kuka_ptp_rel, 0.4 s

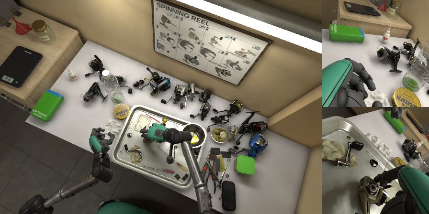R joints 79 15 -77 52 109 -58 -73, 606 35 26, 9 14 -99, -7 99 13, 95, tips 15 -8 124, 24 102 126, 6 102 125, -10 40 66, -22 39 60. L joints 24 31 -33 123 -25 -97 132, 543 232 110, 79 -7 -61, -9 -100 0, 9, tips 17 -30 106, 18 -64 108, 7 -43 74, -10 -40 66, -22 -39 60. Torso joints 200. Base. Camera 399 -78 1039, 34 12 -93, 35 -94 0

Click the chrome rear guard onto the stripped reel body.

R: PTP_REL {A1 -0.01, A2 0.05, A3 0.01, A4 0.09, A5 -0.03, A6 0.01, A7 0.04}
R: GRIP(86.0)
R: SET_thumb({thumb_x -0.2, thumb_y 5.0, thumb_z 0.0})
R: SET_index({index_x -0.5, index_y -1.8, index_z 0.1})
R: SET_middle({middle_x 0.0, middle_y -5.1, middle_z 0.0})
